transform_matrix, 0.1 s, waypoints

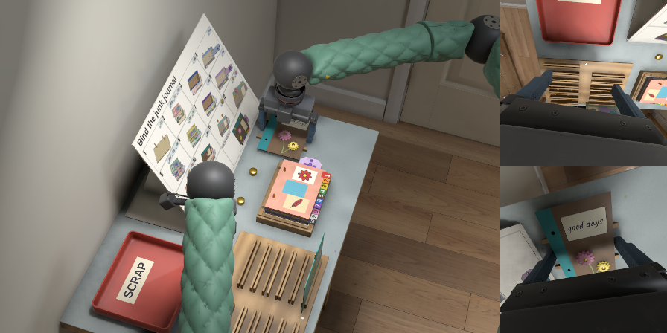R 799 -271 8, 0 0 -100, -99 -17 0, 110. L 730 206 164, 0 0 -100, 0 -100 0, 110. Base. Camera 276 971 1524, 28 -56 -78, -88 -48 3
right matrix: 0.169 -0.986 -0.002 0.799 -0.986 -0.169 -0.003 -0.271 0.003 0.003 -1.000 0.008; gripper: 0.110
left matrix: 1.000 0.000 -0.002 0.730 0.000 -1.000 0.002 0.206 -0.002 -0.002 -1.000 0.164; gripper: 0.110
base: 0.000 0.000 0.000

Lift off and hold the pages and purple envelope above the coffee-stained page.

right matrix: 0.175 -0.985 0.001 0.799 -0.985 -0.175 -0.003 -0.272 0.003 0.000 -1.000 0.036
left matrix: 1.000 0.000 -0.001 0.730 0.000 -1.000 0.001 0.206 -0.001 -0.001 -1.000 0.164
